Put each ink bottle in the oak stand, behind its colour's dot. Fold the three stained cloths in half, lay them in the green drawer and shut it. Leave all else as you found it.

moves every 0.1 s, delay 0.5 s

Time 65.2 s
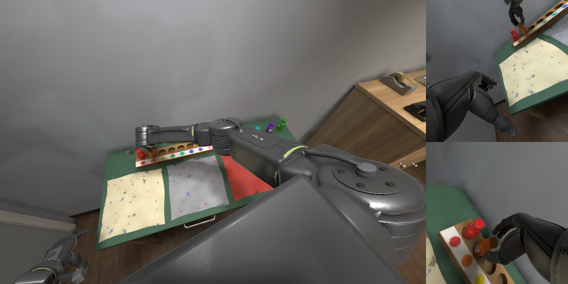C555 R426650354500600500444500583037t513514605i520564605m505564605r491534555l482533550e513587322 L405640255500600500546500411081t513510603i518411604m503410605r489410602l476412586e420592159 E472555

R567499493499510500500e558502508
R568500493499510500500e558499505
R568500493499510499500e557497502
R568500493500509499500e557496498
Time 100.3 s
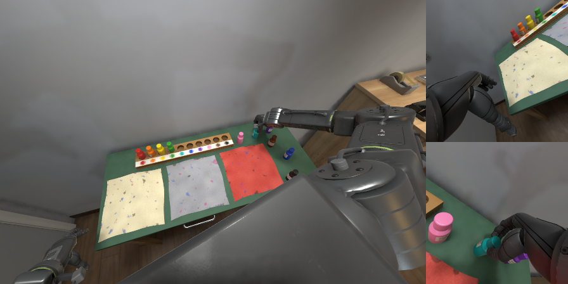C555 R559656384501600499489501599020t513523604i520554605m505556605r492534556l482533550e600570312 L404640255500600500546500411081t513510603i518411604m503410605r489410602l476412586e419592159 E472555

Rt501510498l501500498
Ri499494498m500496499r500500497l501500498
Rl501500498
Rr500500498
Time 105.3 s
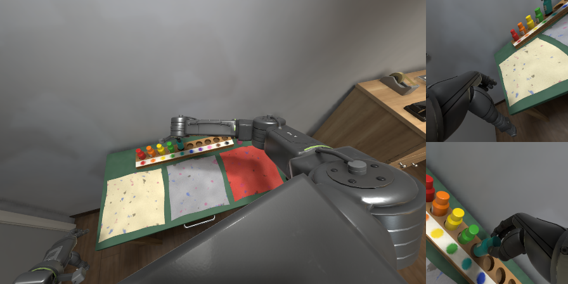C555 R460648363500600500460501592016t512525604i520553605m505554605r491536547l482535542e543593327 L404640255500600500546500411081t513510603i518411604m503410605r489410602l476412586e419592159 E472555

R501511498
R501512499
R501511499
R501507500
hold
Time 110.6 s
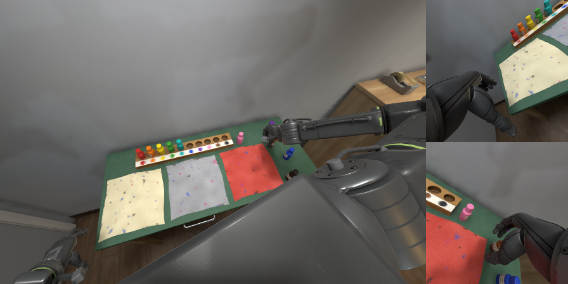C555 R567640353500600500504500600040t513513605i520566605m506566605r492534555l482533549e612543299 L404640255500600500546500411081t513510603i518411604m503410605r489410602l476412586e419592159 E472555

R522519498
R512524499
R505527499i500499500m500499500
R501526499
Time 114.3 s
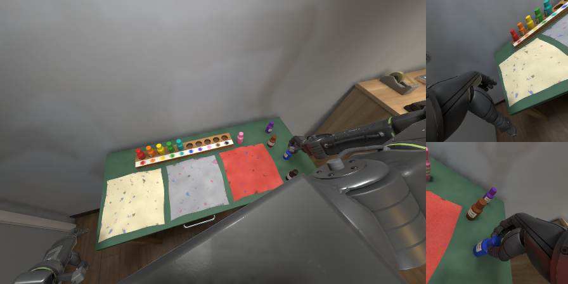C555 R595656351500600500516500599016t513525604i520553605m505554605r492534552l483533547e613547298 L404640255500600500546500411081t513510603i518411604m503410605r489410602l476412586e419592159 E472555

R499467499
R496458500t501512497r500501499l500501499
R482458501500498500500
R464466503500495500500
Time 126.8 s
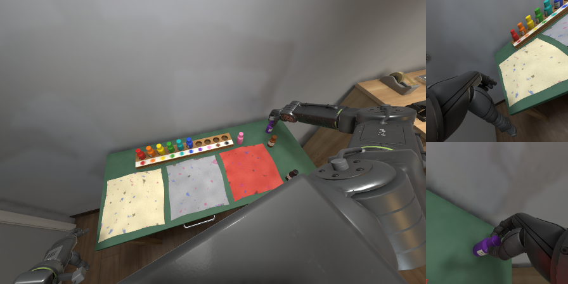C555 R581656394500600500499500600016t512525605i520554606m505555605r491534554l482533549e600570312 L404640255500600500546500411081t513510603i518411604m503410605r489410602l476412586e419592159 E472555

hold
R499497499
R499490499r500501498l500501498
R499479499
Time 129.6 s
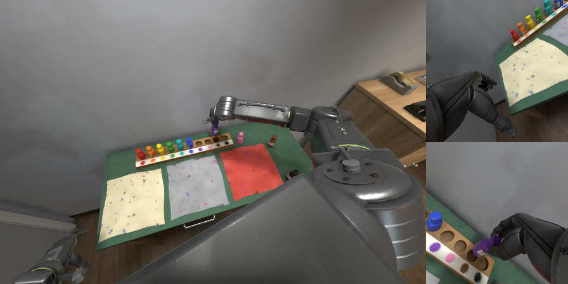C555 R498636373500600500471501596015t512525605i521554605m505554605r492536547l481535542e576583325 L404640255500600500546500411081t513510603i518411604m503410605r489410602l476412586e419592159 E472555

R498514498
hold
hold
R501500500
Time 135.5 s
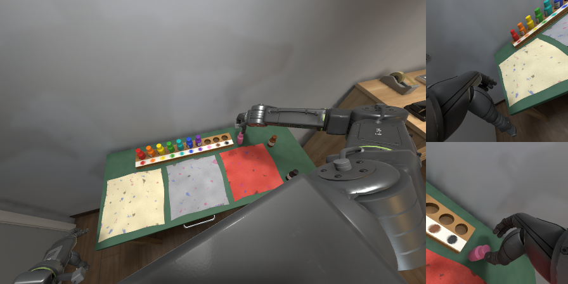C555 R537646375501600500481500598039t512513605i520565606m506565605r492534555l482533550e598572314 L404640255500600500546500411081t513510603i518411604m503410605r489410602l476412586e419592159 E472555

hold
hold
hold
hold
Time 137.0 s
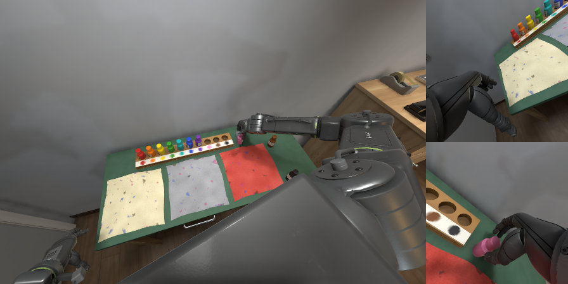C555 R537656375500600500481500598039t512513605i520565606m506565605r492534555l482533550e596576314 L404640255500600500546500411081t513510603i518411604m503410605r489410602l476412586e419592159 E472555

Rt500505500i500494500m500495500
Rt500500499m500495500
Ri500499499m500495500
Rt500504499i500496499m500499499
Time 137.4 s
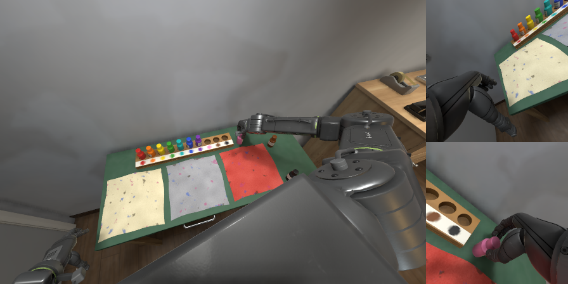C555 R537656375500600500481500598025t513520605i520557606m506558605r492534555l482533550e596576314 L404640255500600500546500411081t513510603i518411604m503410605r489410602l476412586e419592159 E472555

Rt501510499i499495499m499499499r500500499
Rt501515497i499493498m499497498r500500497l500500498
hold
Ri499492498m500495498l501500498
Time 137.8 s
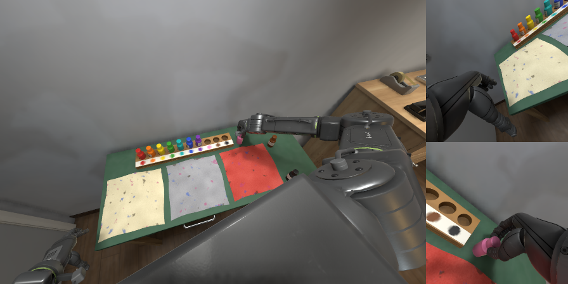C555 R537656375500600500481500598018t512521605i520552606m506552606r492534555l482533550e596576314 L404640255500600500546500411081t513510603i518411604m503410605r489410602l476412586e419592159 E472555

Rt502512497r500500498l501500498
Ri498492497r500500498
Rt502513497i498492497r500500498l500500498
Rr500500498l500500498
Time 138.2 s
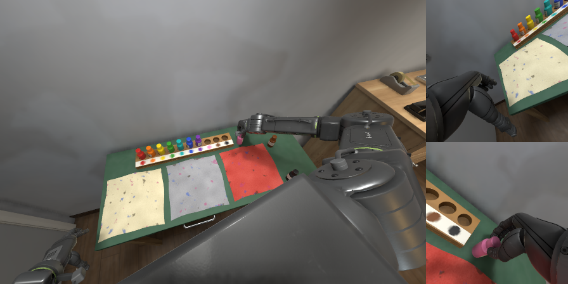C555 R537656375500600500481500598016t512523605i520552606m505552605r492534554l482533549e596576314 L404640255500600500546500411081t513510603i518411604m503410605r489410602l476412586e419592159 E472555

R500495499t502514496r500500498
R500486499r500500498l500501498
R498474499
R495462498
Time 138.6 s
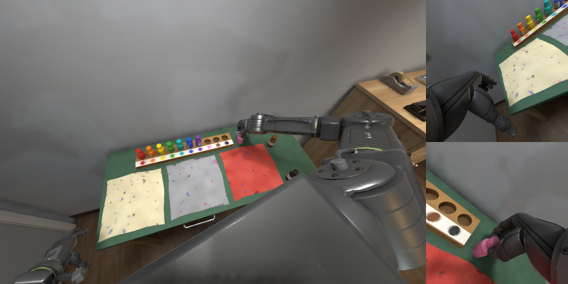C555 R537656375500600500481500598016t512523605i520551606m505552605r492533551l483533546e596576314 L404640255500600500546500411081t513510603i518411604m503410605r489410602l476412586e419592159 E472555

R482460497500499500500i498491497r499501499l500501499
R463468496500498500500
R447481495499497500500
R437492494499496500500
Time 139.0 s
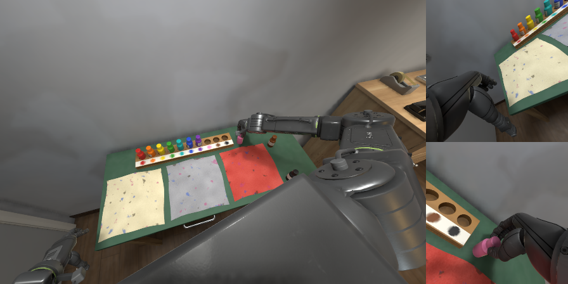C555 R537653375500600500481500598015t512524605i520552606m505552605r492533549l482533544e597574313 L404640255500600500546500411081t513510603i518411604m503410605r489410602l476412586e419592159 E472555

R435497494500496500500r500501499e460525520
R435500494500496500500e456524519
R441503494501496500500e456521516
R449509494
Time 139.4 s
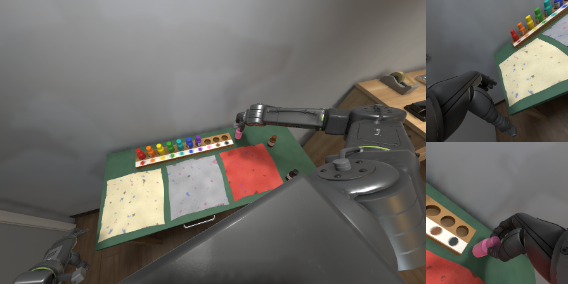C555 R529641375500600500480500598015t512524605i520552606m505552605r491534548l482535543e594574316 L404640255500600500546500411081t513510603i518411604m503410605r489410602l476412586e419592159 E472555

R463515495501498501500
R479518497500499501500
R491516498
hold
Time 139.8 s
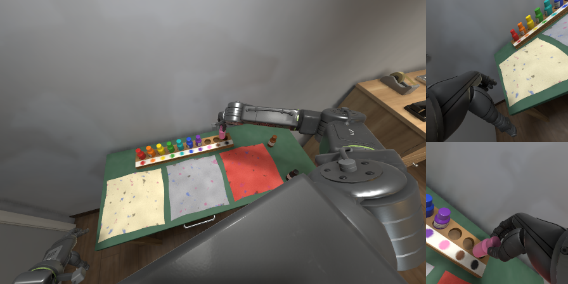C555 R507640373501600499475501597015t512524605i520552606m505552605r492535547l482535543e580583323 L404640255500600500546500411081t513510603i518411604m503410605r489410602l476412586e419592159 E472555

hold
hold
hold
R500503500
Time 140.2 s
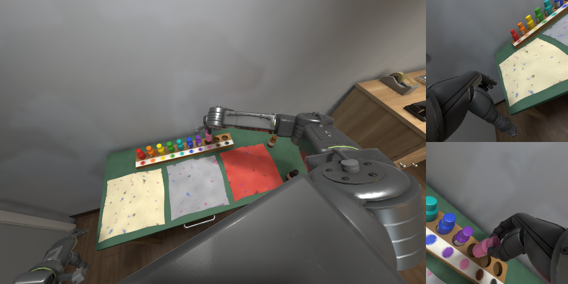C555 R495646372500600500473501596015t512524605i520552606m505552605r492535547l482535543e571588324 L404640255500600500546500411081t513510603i518411604m503410605r489410602l476412586e419592159 E472555

R500507500
R500511500
R500512500
R500512500
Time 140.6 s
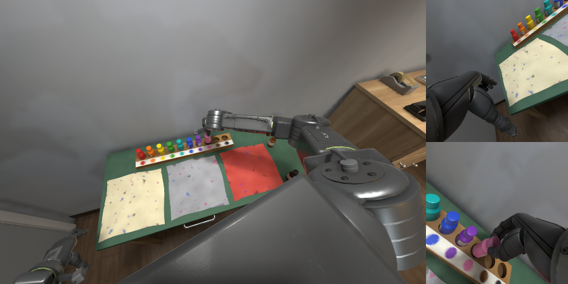C555 R494648372500600500473500596015t512524605i520552606m505552605r492535547l482535543e571589324 L404640255500600500546500411081t513510603i518411604m503410605r489410602l476412586e419592159 E472555

R500511499
R501507499
hold
hold
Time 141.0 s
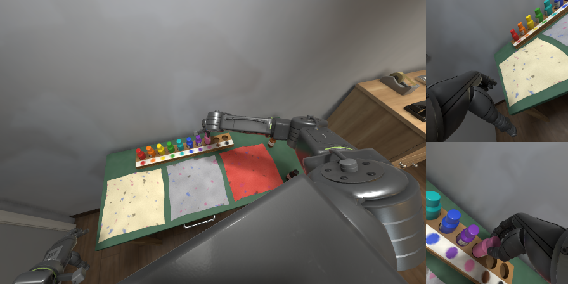C555 R494651372500600499473501596015t512524605i520552606m505552605r492535547l482535543e570590323 L404640255500600500546500411081t513510603i518411604m503410605r489410602l476412586e419592159 E472555

hold
Rt501507499i499495499m500498499r500501500
Rt499500500i500499500m500499500r500500499
Rt500499500i500501500m500501500r500499500
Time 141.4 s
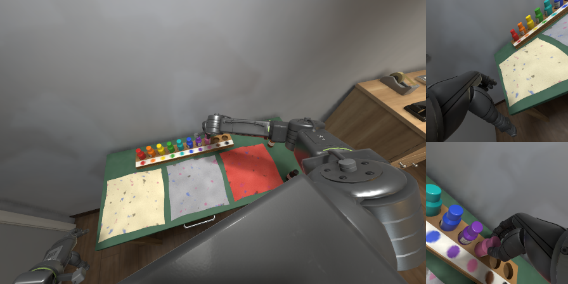C555 R494654372500600500473500596015t512524605i520552606m505552605r492535547l482535543e569592323 L404640255500600500546500411081t513510603i518411604m503410605r489410602l476412586e419592159 E472555

Rt500499500i500502500m500502500r500499500
Rt501499500i500503500m500503500
Rt500498500i500503500m500503500r500501500
Rt501493499i500509499m500508500r500500503l500500502
Rm500508500r500499503l500499502
Rt501496500r500499505l500498505
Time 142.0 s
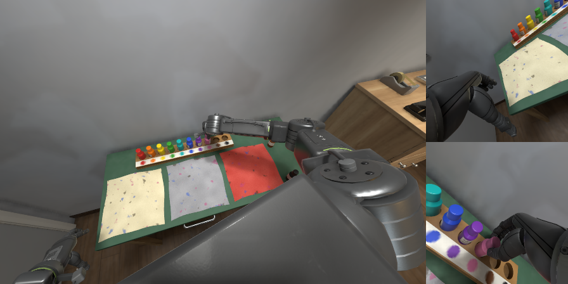C555 R494654372500600500473500596019t512521605i520553606m505553605r492534547l482535543e569592323 L404640255500600500546500411081t513510603i518411604m503410605r489410602l476412586e419592159 E472555

Rt500499500r500500504l500499503
Rr500500503
Rr500500502l500500501
Rr500500502l500500501
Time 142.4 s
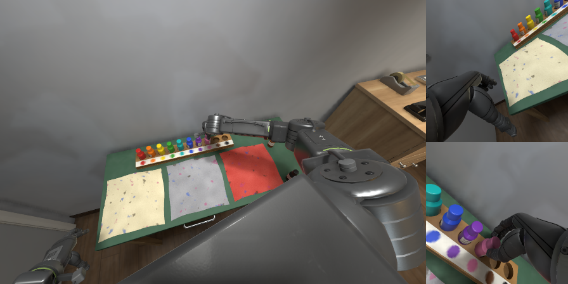C555 R494654372500600500473500596029t512517605i520559606m505559605r492534549l482535544e569592323 L404640255500600500546500411081t513510603i518411604m503410605r489410602l476412586e419592159 E472555

Rl500500501
Rr500500502l501500501
Rr500500501l501500502
hold
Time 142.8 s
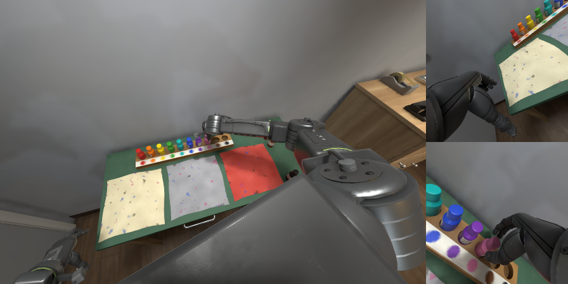C555 R494654372500600500473500596035t513515604i520563605m505563605r492534554l482533548e569592323 L404640255500600500546500411081t513510603i518411604m503410605r489410602l476412586e419592159 E472555

hold
R501492499m500501500
R501482499t500499500i500502500m500502500
R504471499
R511466500
R525469500500502500500t500499500e525480501
R541478499500503500500e535477496
R554489498500505500500
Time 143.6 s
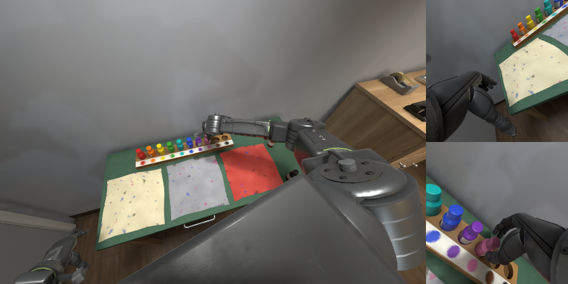C555 R494653372500600500473500596036t513515604i520563605m505564605r492534556l482533550e570591323 L404640255500600500546500411081t513510603i518411604m503410605r489410602l476412586e419592159 E472555

R560495497500505500500
R563498498500506500500
R563499498500506499500
R563499498500506499500
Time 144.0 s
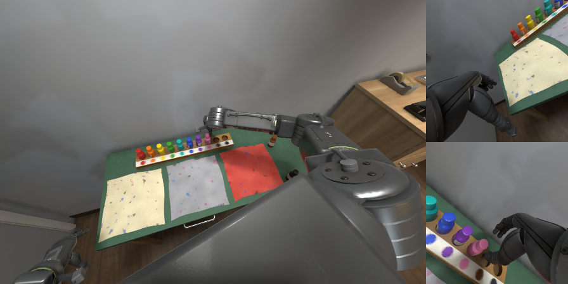C555 R499642372500600500474500597038t513514604i520565605m505565605r492534556l482533550e578584323 L404640255500600500546500411081t513510603i518411604m503410605r489410602l476412586e419592159 E472555

R563499498499505500500t500499500
R564499498499506500500
R564499498500506500500
R563499498500506500500
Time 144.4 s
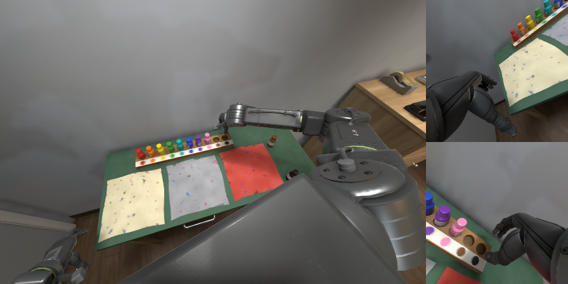C555 R520640372500600500480500598038t512514604i520565605m505565605r492534556l482533550e593576317 L404640255500600500546500411081t513510603i518411604m503410605r489410602l476412586e419592159 E472555

R562499498500505499500i500501500m500501500
R560501498500505499500
R557503497500506499500
R548506497500505500500
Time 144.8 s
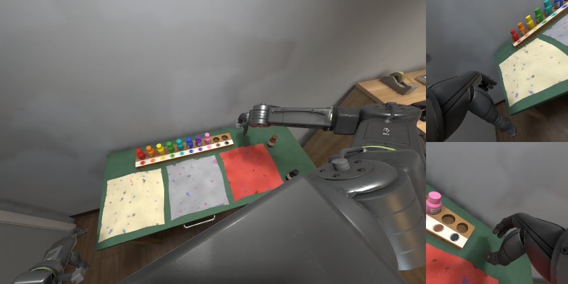C555 R542640371500600500487500599039t512513604i520565605m505565605r492534556l482533550e604564309 L404640255500600500546500411081t513510603i518411604m503410605r489410602l476412586e419592159 E472555

R539509498500504500500
R527515498
R519519499t500501500i500499500m500499500
R510524499
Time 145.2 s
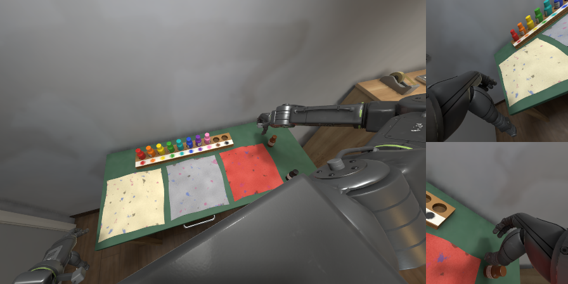C555 R563640371500600500494500600040t512513604i520566605m505566605r492534556l482533550e610552304 L404640255500600500546500411081t513510603i518411604m503410605r489410602l476412586e419592159 E472555

R504526499
R501525500
R500521499
R500513499
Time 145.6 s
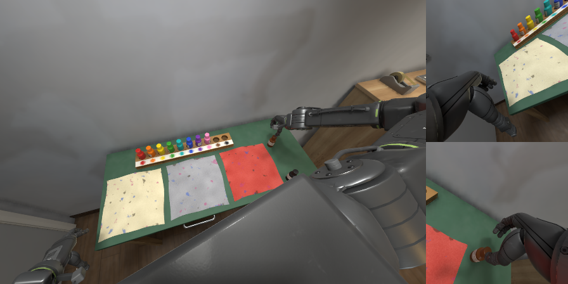C555 R577644370500600500498500600040t512513604i520566605m505566605r492534556l482533550e611550302 L404640255500600500546500411081t513510603i518411604m503410605r489410602l476412586e419592159 E472555

hold
R499501499
hold
hold
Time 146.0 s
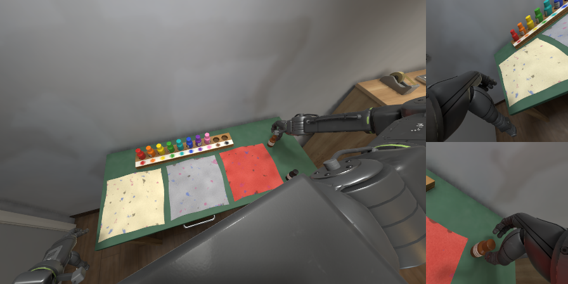C555 R578653370500600500498500600038t512514604i520565605m505565605r492534556l482533550e609556304 L404640255500600500546500411081t513510603i518411604m503410605r489410602l476412586e419592159 E472555

Rt500502500i500497500m500497500
Rt500505500i500495500m500495500
Ri500495500m500495500
Rt500504500i500495500m500495500
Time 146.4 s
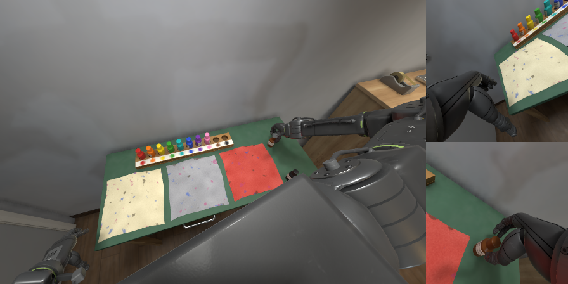C555 R578656370500600500498500600038t512514604i520565605m505565605r492534556l482533550e609558304 L404640255500600500546500411081t513510603i518411604m503410605r489410602l476412586e419592159 E472555

Rt500504500i500495500m500495500
Rt500504500i500495500m500495500
Rt500504500i500495500m500495500
Rt500504500i500495500m500495500
Rt500504500i500495500m500495500
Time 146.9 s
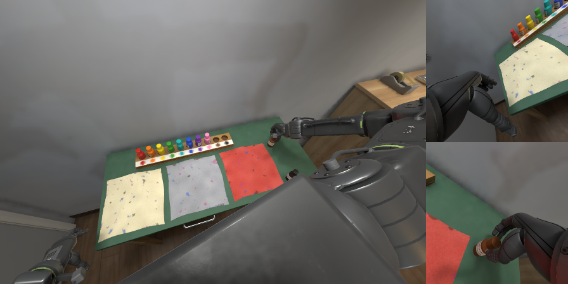C555 R578656370500600500498500600028t513518604i520559605m505559605r492534556l482533550e609558304 L404640255500600500546500411081t513510603i518411604m503410605r489410602l476412586e419592159 E472555

Rt500501500i500499500m500499500
Rt500506498i499498499m500498498r500500499l500500499
Rt501511497i499497499m500496498r500500498l500500498
Rt501513496i499495498m500494497r500500497
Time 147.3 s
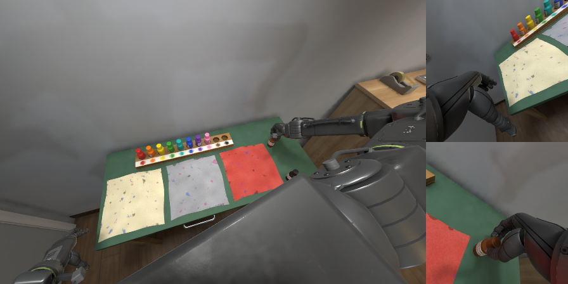C555 R578656370500600500498500600019t513522605i520553605m505554606r492534556l482533550e609558304 L404640255500600500546500411081t513510603i518411604m503410605r489410602l476412586e419592159 E472555

Rl501500498
Ri499493498m500493498r500500498l501500498
Rt501511497r500500498
Rr500500498l500500498
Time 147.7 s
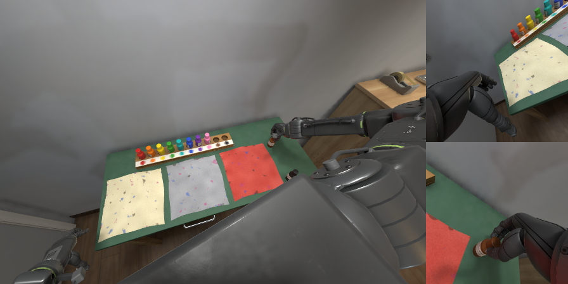C555 R578656370500600500498500600017t513523604i520553605m505553605r492534555l482533549e609558304 L404640255500600500546500411081t513510603i518411604m503410605r489410602l476412586e419592159 E472555

hold
R500498499i499494498r500500498l500500498
R500491499
R499482499
R497469500t501512497m499494497r500501498l500501499
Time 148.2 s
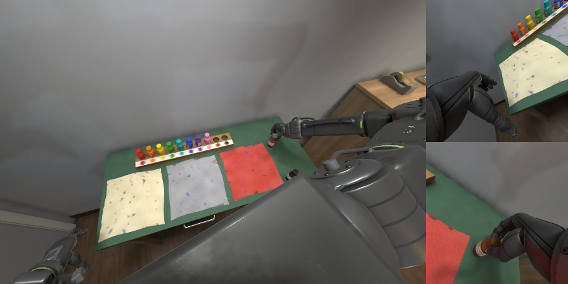C555 R578656370500600500498500600016t513524604i520552605m506552606r492533551l483533546e609558304 L404640255500600500546500411081t513510603i518411604m503410605r489410602l476412586e419592159 E472555

R492460500
R476463501500498500500
R458473502500496500500
R445486502500494500500r499501499l500501499
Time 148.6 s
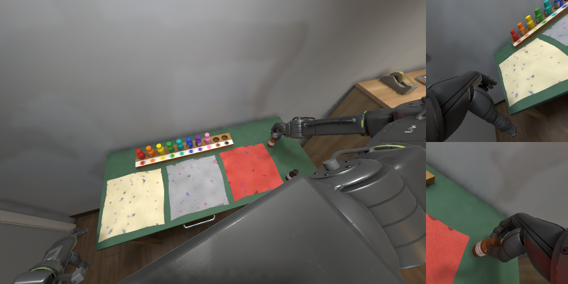C555 R578653370500600500498500600016t513523604i520552605m506552606r492533549l482533544e609556304 L404640255500600500546500411081t513510603i518411604m503410605r489410602l476412586e419592159 E472555

R439494503500493500500
R437498503500493500500
R437499504500493500500e481535519
R437499503500494501500e477533521
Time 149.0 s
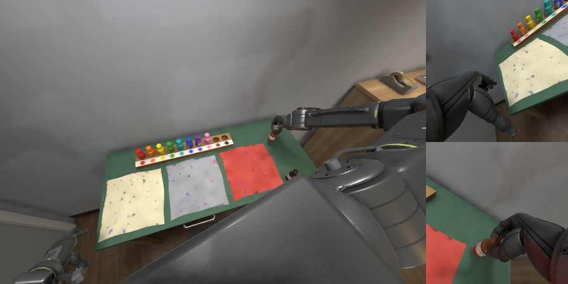C555 R571641371500600500497500600016t513523604i520552605m505552605r492534548l482534544e610550303 L404640255500600500546500411081t513510603i518411604m503410605r489410602l476412586e419592159 E472555

R437499503500494501500
R437499503500493501500
R437500503500493500500
R438500503501493500500
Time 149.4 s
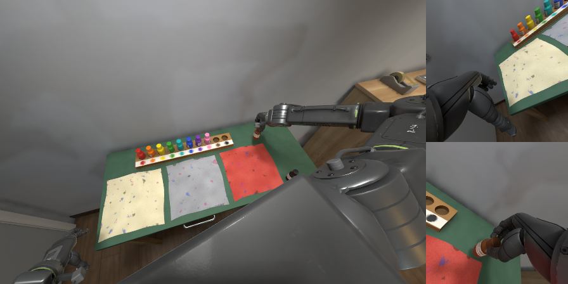C555 R550640372501600500488501599016t513523604i520552605m505552605r491535547l482535543e606561308 L404640255500600500546500411081t513510603i518411604m503410605r489410602l476412586e419592159 E472555

R441502503501494500500
R449507502501495501500
R459513501500496501500
R474517500500497500500
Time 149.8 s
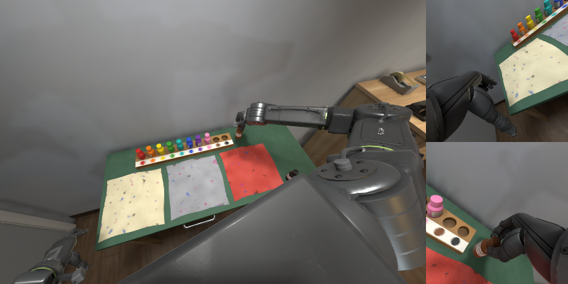C555 R528640374500600499480501598016t513523604i520552605m505552605r491535547l482535543e596573316 L404640255500600500546500411081t513510603i518411604m503410605r489410602l476412586e419592159 E472555

R487517499
R496512499
hold
hold
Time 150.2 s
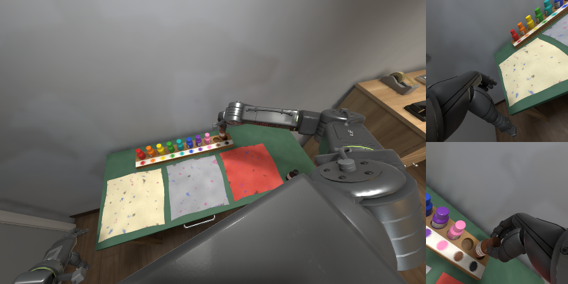C555 R509643375500600500474500597016t513523604i520552605m505552605r491535547l482535543e583582321 L404640255500600500546500411081t513510603i518411604m503410605r489410602l476412586e419592159 E472555

hold
R499503500
R498507500
R499511500
